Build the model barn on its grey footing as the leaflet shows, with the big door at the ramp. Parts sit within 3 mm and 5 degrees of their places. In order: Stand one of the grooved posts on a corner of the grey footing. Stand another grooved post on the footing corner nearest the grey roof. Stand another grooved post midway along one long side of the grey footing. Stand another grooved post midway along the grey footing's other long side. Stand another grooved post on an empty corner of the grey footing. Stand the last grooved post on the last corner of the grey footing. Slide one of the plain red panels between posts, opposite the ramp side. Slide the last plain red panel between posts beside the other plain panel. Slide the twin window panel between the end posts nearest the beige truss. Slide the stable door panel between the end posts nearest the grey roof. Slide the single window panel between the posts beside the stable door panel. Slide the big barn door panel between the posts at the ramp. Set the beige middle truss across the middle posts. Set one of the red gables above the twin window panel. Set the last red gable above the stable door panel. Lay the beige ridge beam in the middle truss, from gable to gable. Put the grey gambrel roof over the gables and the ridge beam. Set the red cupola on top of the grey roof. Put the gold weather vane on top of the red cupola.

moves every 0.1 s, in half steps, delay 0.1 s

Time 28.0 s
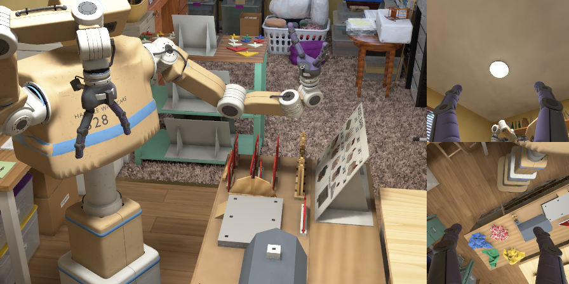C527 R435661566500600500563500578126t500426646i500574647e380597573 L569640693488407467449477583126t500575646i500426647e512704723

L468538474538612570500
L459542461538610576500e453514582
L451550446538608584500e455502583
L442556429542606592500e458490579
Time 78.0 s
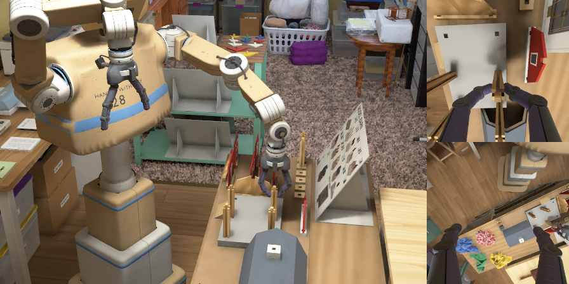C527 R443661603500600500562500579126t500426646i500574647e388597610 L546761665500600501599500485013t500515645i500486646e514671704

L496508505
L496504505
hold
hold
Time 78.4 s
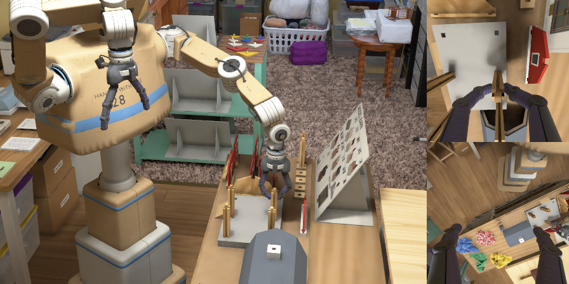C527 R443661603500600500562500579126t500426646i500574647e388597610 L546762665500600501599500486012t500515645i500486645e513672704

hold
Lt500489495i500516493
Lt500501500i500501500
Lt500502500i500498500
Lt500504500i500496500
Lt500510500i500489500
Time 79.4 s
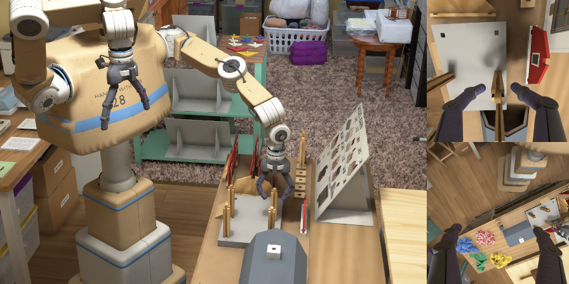C527 R443661603500600500562500579126t500426646i500574647e388597610 L546763665500600501599500485046t500532646i500469646e513673704

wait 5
L499494518
L506484537
L517480561
L524482582e557476583
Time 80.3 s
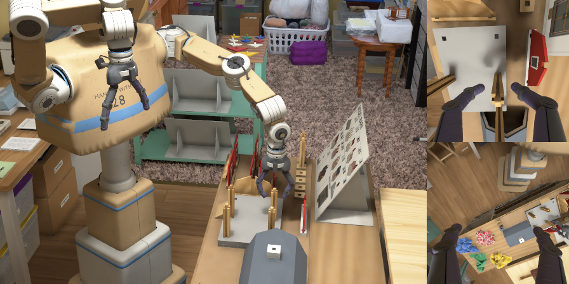C527 R443661602500600500562500579126t500426646i500574647e388597610 L547761668500600501599500486047t500532646i500468647e518671709

L528486596e551478590
L530488603
L531490601
L532488597
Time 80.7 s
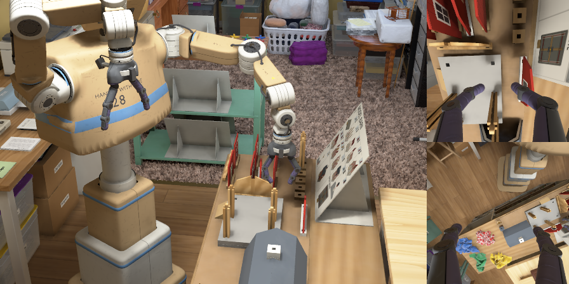C527 R443661603500600500562500579126t500426646i500574647e388597610 L554759687500600501599500486047t500532646i500468647e530666730

L533488599
L533488601
L533488601499498502500
L532488597
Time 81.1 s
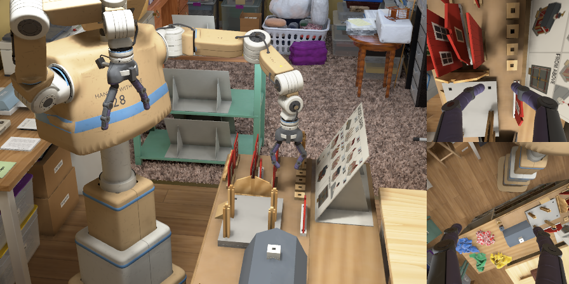C527 R443661603500600500562500579126t500426646i500574647e388597610 L561757708500600500599500485047t500532646i500468647e533664748

L531488599
L531488599
L532488597502500501500
L532488595
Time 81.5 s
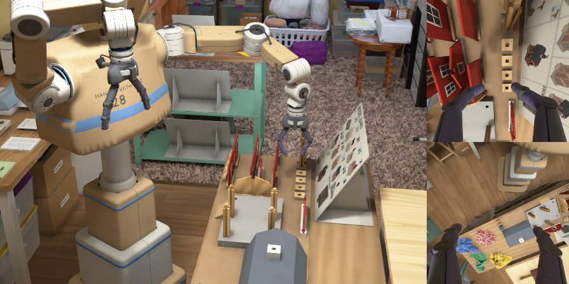C527 R443661603500600500562500579126t500426646i500574647e388597610 L569755730499600500599501486047t500532646i500468647e533662763

L532486597
L530488595500500500500
L526488583
L519490564
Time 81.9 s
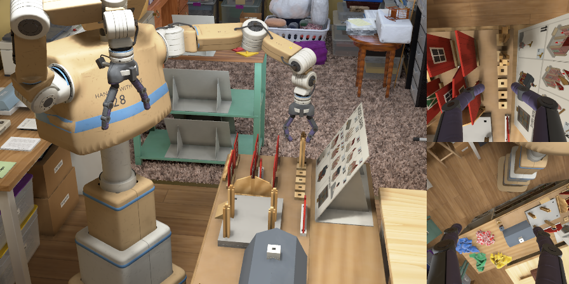C527 R443661603500600500562500579126t500426646i500574647e388597610 L576753751498600500599502486047t500532646i500468647e532662770

L511492539
hold
L498496501
hold
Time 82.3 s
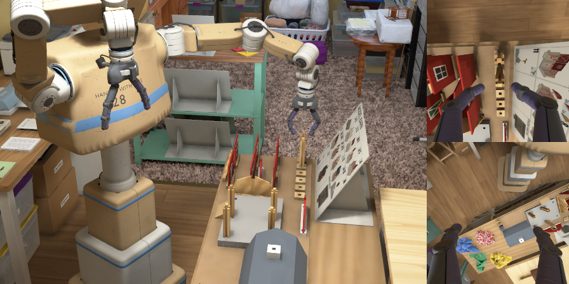C527 R443661603500600500562500579126t500426646i500574647e388597610 L580752760498600500599502486047t500532646i500468647e531662771

hold
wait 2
L495496496
L493496494
hold
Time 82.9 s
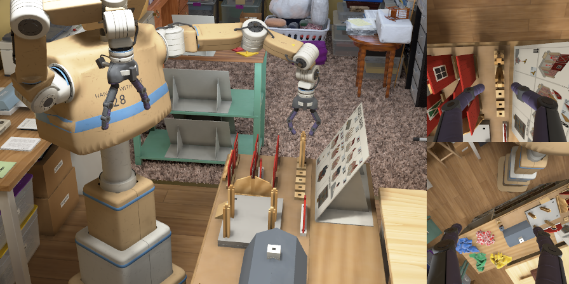C527 R443661603500600500562500579126t500426646i500574647e388597610 L580752760498600500599502486047t500532646i500468647e531662771

hold
hold
L496514499t500495500i500505500
L498530499
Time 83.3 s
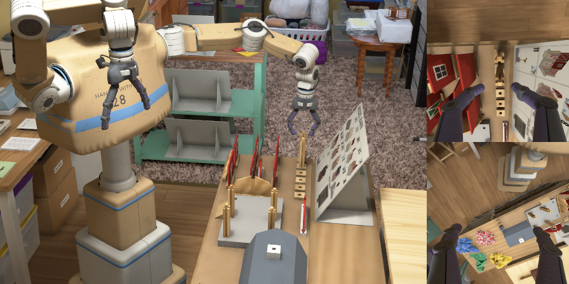C527 R443661603500600500562500579126t500426646i500574647e388597610 L580753759498600500599502486047t500532646i500468647e531662771

L498536499t500495500i500505500
L499536498t500495500i500505500
L499534498t500495500i500505500
L496528499500500500500t500495500i500505500
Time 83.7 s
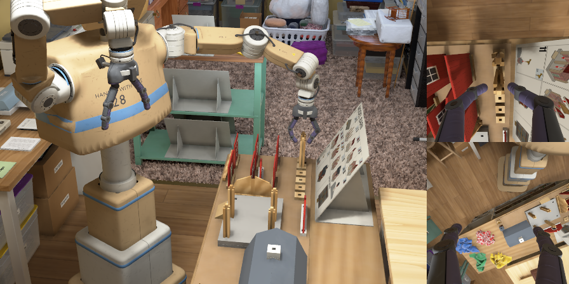C527 R443661603500600500562500579126t500426646i500574647e388597610 L580761759498600500599502486034t500525646i500475647e532667767

L496514501t500495500i500505500
Lt500495500i500505500
Lt500495500i500505500
Lt500495500i500505500
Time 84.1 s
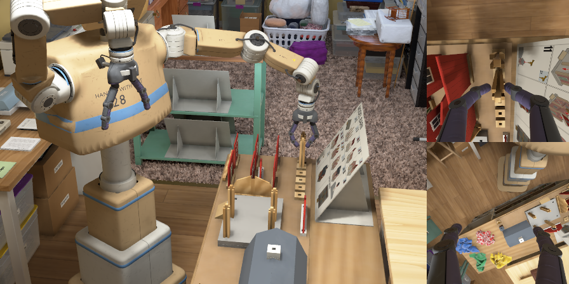C527 R443661603500600500562500579126t500426646i500574647e388597610 L580765759498600500599502486020t500518646i500481647e532670765

Lt500495500i500505500
Lt500499499i500502499
Lt500492497i500513495
Lt500485493i500524489
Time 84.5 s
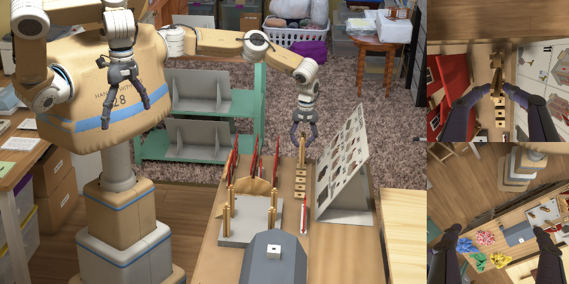C527 R443661603500600500562500579126t500426646i500574647e388597610 L580765759498600500599502486017t500516646i500483647e532670765

Lt500479490i500530484
hold
Lt500479490i500530484
L496494499
L496476499
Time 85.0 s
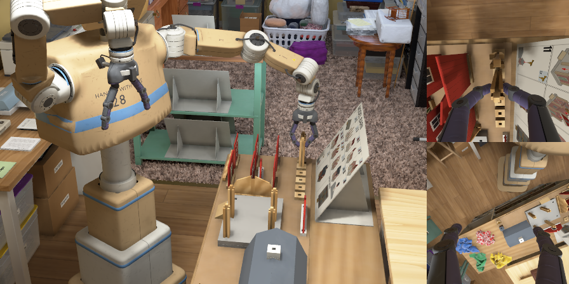C527 R443661603500600500562500579126t500426646i500574647e388597610 L580765759498600500599502486013t500514645i500485646e532670765

L494454498t500485493i500523490
L488440497t500490496i500515494
L484436491t500489496i500517494e496454520
L473432477i500517493
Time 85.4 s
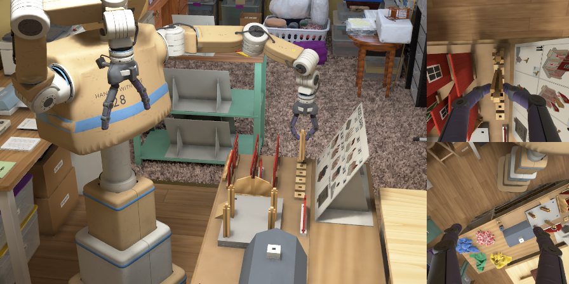C527 R443661603500600500562500579126t500426646i500574647e388597610 L580755759498600500599502486013t500515646i500484646e532665768

L458430465t500486494i500521491
L443436452t500485493i500522490
L434442441t500482492i500525488
L429446435t500480491i500528486e493466508
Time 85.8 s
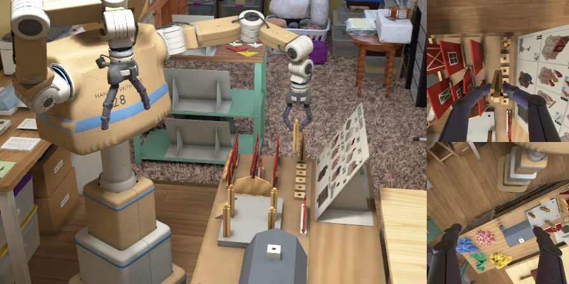C527 R443661603500600500562500579126t500426646i500574647e388597610 L571742750499600500599501486013t500514646i500485646e529656776

L428452435t500479489i500531483e497462497
L422466431499500502500t500478489i500533482e500468487
L421484429e504472474
L421494429
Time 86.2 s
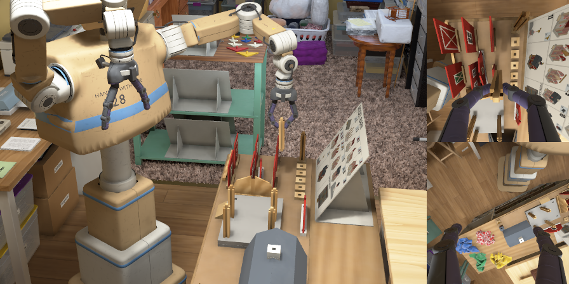C527 R443661603500600500562500579126t500426646i500574647e388597610 L556734736499600500599501486012t500514645i500485646e528648778

L422496427499500502500
L420496426
L418494426
L416496425
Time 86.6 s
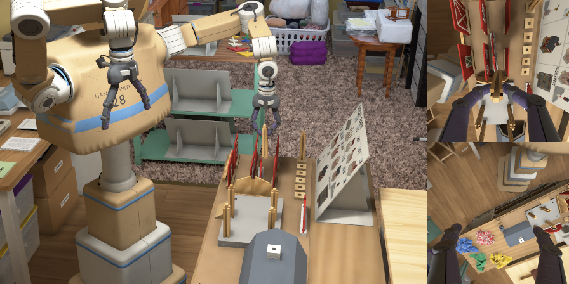C527 R443661603500600500562500579126t500426646i500574647e388597610 L537733718500600501599500486012t500514645i500485646e530645767

L419504428e508488425
L428528435e508506423
L437556444e508532423
L449574454e505546426
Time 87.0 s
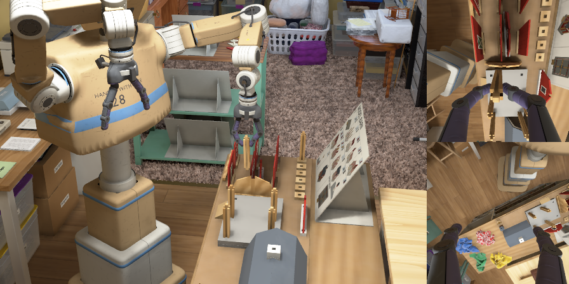C527 R443661603500600500562500579126t500426646i500574647e388597610 L524738705499600501599501486012t500514645i500485646e532645755

L457578462e503558440
L466566473498500499500e499558454
L476548482
L488526490
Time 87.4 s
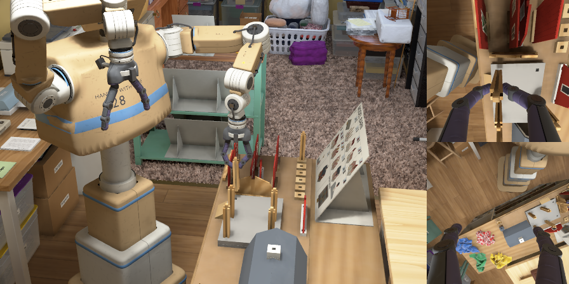C527 R443661603500600500562500579126t500426646i500574647e388597610 L516753698499600501599501486012t500514645i500485646e532656741

L494514498t500481491i500530485
L498506501t500487494i500521490
L498502501t500491497i500516494
L498500501t500491496
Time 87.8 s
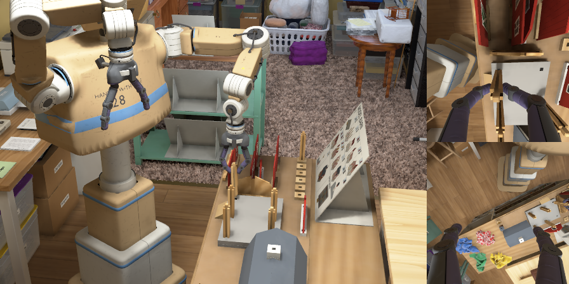C527 R443661603500600500562500579126t500426646i500574647e388597610 L515757697499600500599501486013t500514645i500484646e532659739

Lt500490496
hold
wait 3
L501498502
hold
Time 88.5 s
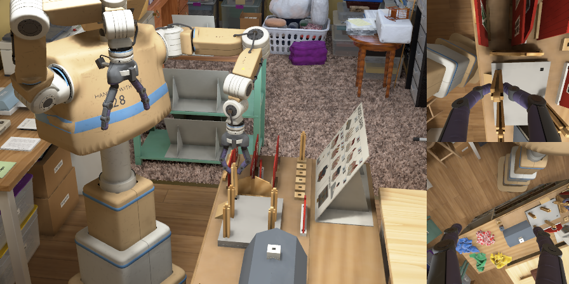C527 R443661603500600500562500579126t500426646i500574647e388597610 L515757697499600500599501486014t500515646i500484646e532659739

hold
hold
L500500500499502502500
L502506501501502502500
L499510502
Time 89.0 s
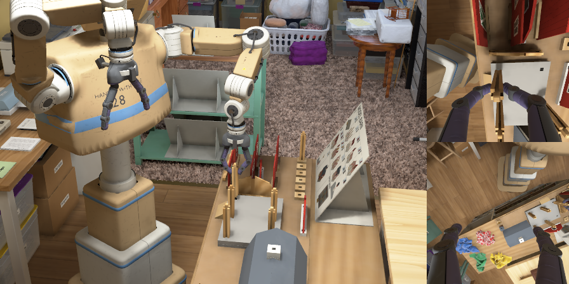C527 R443661603500600500562500579126t500426646i500574647e388597610 L516757697498600500599502485014t500515646i500484646e532660740

L498512501
L498512499
L498510499
L498510501
